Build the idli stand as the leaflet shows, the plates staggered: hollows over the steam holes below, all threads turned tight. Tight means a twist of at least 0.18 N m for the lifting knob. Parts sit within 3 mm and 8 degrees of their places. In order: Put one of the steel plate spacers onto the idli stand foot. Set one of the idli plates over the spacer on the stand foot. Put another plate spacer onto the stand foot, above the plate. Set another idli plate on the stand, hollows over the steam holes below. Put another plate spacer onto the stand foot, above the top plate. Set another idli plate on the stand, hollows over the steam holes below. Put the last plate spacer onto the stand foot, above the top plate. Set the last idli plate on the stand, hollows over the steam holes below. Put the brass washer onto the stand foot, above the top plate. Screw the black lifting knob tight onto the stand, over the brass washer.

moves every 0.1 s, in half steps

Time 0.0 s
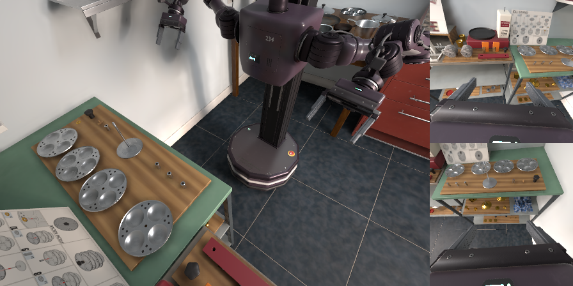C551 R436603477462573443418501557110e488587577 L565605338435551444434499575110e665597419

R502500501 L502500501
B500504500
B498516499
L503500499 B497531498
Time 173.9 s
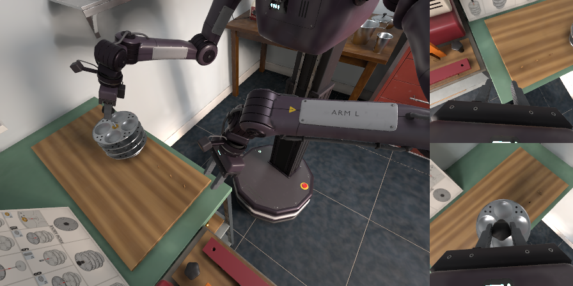C551 R395613380454588490479499598038e480593443 L484632320454586480461500592042e583559297

R499498499
R500498500500498500500
hold
hold
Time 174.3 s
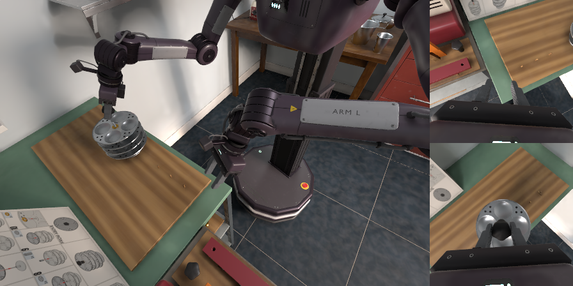C551 R395614380454588490478499598038e480593443 L485632320454586480461500592042e583559297

hold
hold
hold
R501498501503496497500
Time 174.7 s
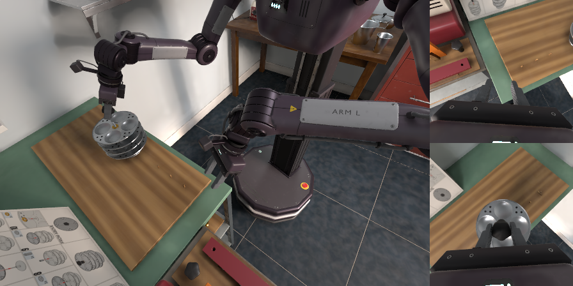C551 R395613380454588490478499597038e480593443 L485632320454586480461500592042e583559297

R501500501504494493500
R500502500505490488500
R500502500506484484500
R501502501509480481500
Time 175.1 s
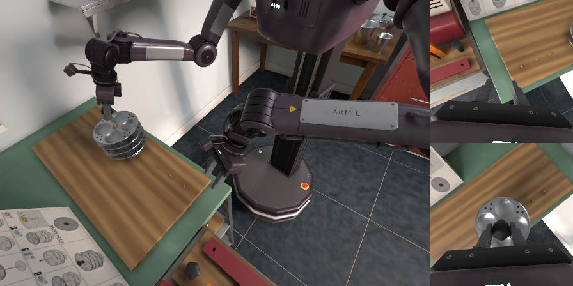C551 R394614380465593490468498595038e480591436 L484632320454586480461500592042e583559297

R503502503510480480500
R503502503512480478500
R501502501512478478500
R500502503510478480500
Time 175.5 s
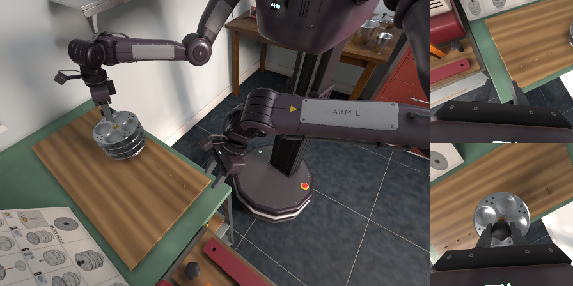C551 R394615380483598494452497588038e476585426 L484632320454586480461500592042e583559297

R503502503510480480500
R503502503509480481500
R503502503508482483500
R502508504506488487500
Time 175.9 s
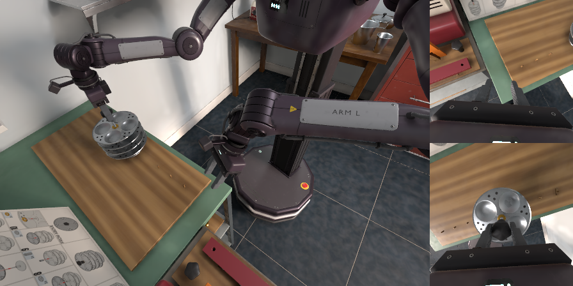C551 R394617380498600499440500580038e470577422 L484632320454586480461500592042e583559297

R502514504504494493500
R503510503
hold
hold
hold
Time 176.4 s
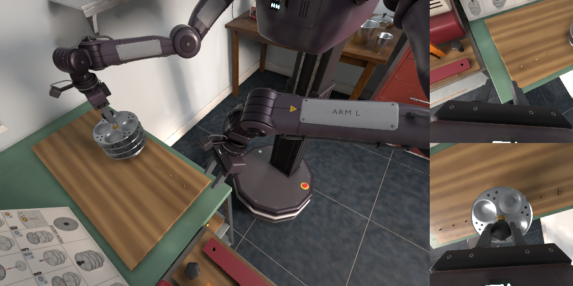C551 R394619380500600500438500579038e468575423 L485632320454586480461500592042e583559297

hold
R502498504
hold
hold
hold
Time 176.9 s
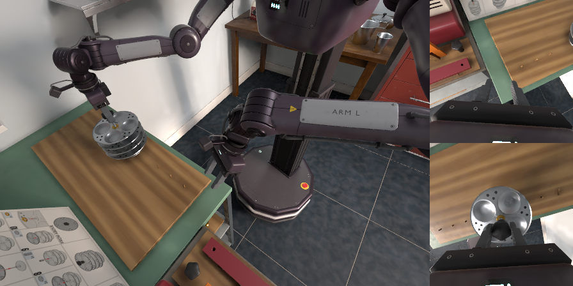C551 R394619381500600500438500579038e468575423 L484632320454586480461500592042e583559297

R503504503
R503510503
R503514503
R504516501
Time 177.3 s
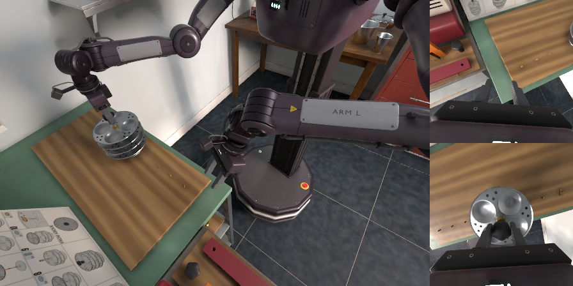C551 R394621380500600500438500579038e468575424 L485632320454586480461500592042e583559297

R504520504
R502518504
R502508504
hold
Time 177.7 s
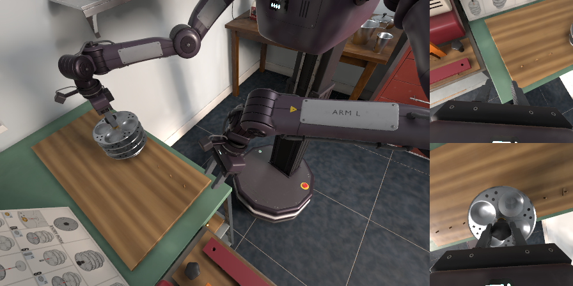C551 R394624380500600500438500579038e468576425 L485632320454586480461500592042e583559297

hold
hold
R503500506500546500500
R503500506500592500500
R502500504500606500500
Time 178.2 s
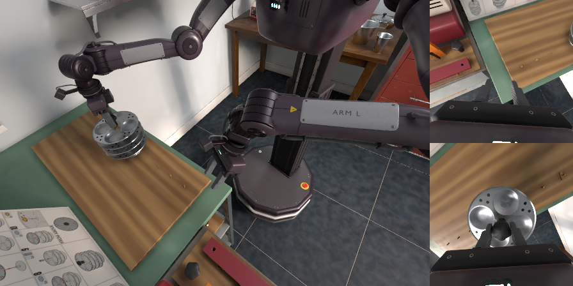C551 R394624380500600500468500595038e469578425 L485632320454586480461500592042e583559297

R503500506500608500500
R503500506500606500500
R503500506501602499500
R503500506501600499500
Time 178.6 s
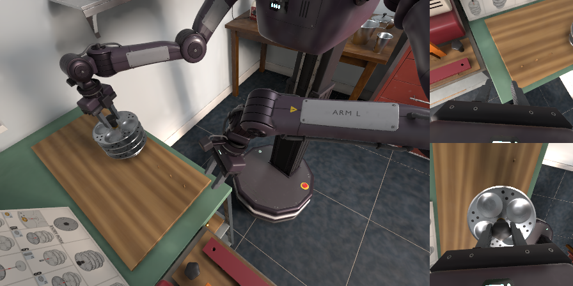C551 R394624380500600500546500589038e472581425 L485632320454586480461500592042e583559297

R502500507500600500500
R502500507500600500500
R503500506500600500500
R503500506501600499500
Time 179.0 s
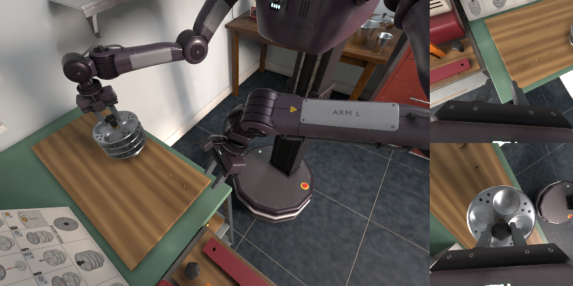C551 R394624380499600500595501532038e473582425 L485632320454586480461500592042e583559297

R503500506500600497500
R504500504500600500500
R504500504500600500500
R504500504499600499500
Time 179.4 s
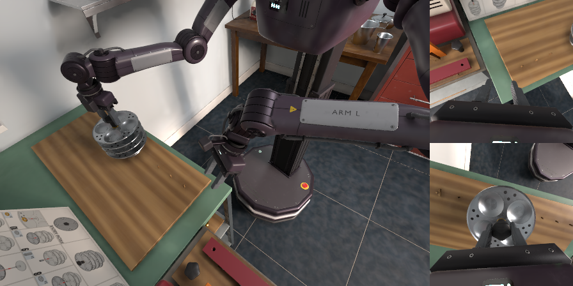C551 R393624380499600500594500467038e472581425 L484632320454586480461500592042e583559297

R506500503500592500510e488478484
R507500504501558499509
hold
hold
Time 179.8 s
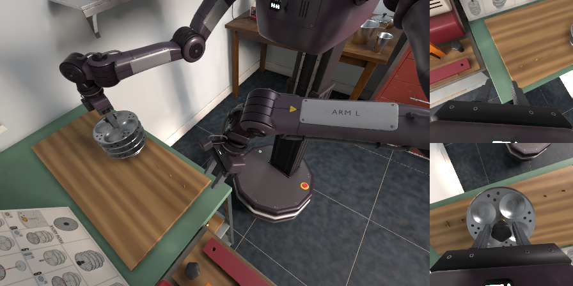C551 R394625381500600500564500423048e471579424 L484632320454586480461500592042e583559297

R503496500500492500500
R501498501500454500500
R501498501499414501500
R503498503499396501500
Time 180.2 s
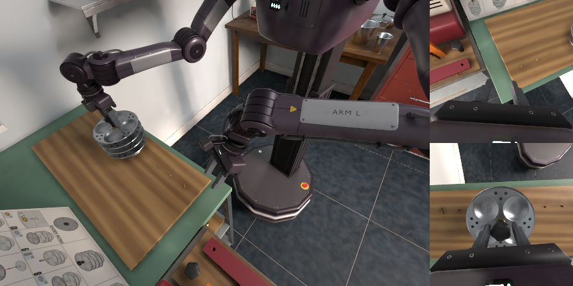C551 R394625381500600500586500449047e472580425 L485632320454586480461500592042e583559297

R503498503500394500500
R501498501500394500500
R503498500500394500500
R503496500500394500500
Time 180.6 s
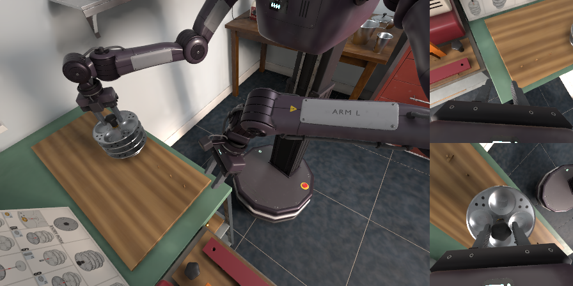C551 R394625381500600500595500530047e473582425 L485632320454586480461500592042e583559297

R501496501500394500500
R503498503500394500500
R503498503499392499500
R501498501499394499500
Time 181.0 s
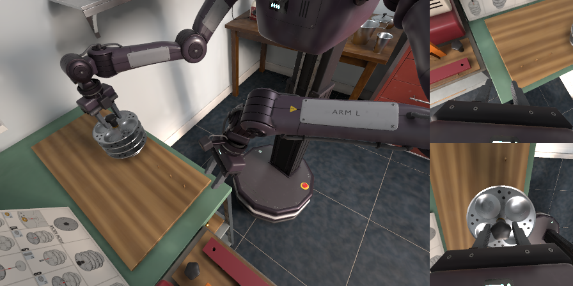C551 R394624381500600500542500591047e472580425 L485632320454586480461500592042e583559297

R501496501500394500500
R503496503499394501500
R504498501499402501500e486484498
R504498501500440500500
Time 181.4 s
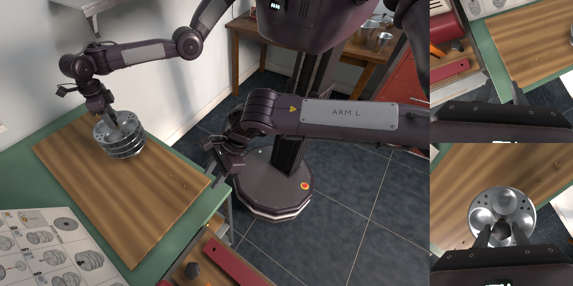C551 R394624381500600500472500596047e469578425 L484632320454586480461500592042e583559297

hold
R503498503500498500500
R501498501500500500482
hold
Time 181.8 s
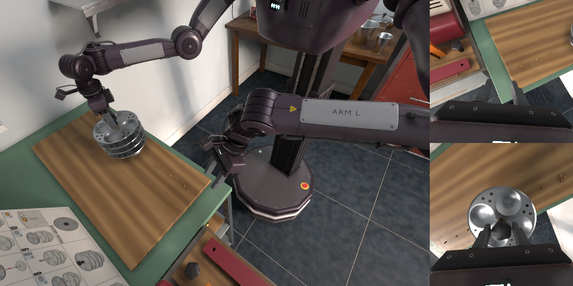C551 R394624381500600500456500590047e469577425 L485632320454586480461500592042e583559297

hold
R504496501
hold
hold
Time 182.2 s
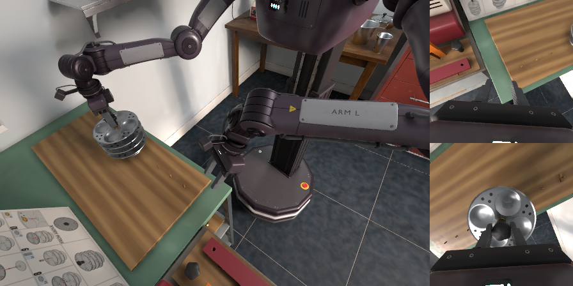C551 R394624381500600500456500590038e469577425 L484632320454586480461500592042e583559297

R504496501500508500500
R504498501500546500500
R504498501500588500500
R504500501500606500500
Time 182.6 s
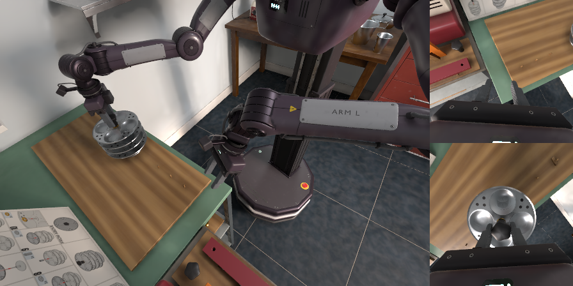C551 R394624381500600500490500599038e470579425 L484632320454586480461500592042e583559297

R504500501500608500500
R504500501500606500500
R504500501500606500500
R504500501500606500500
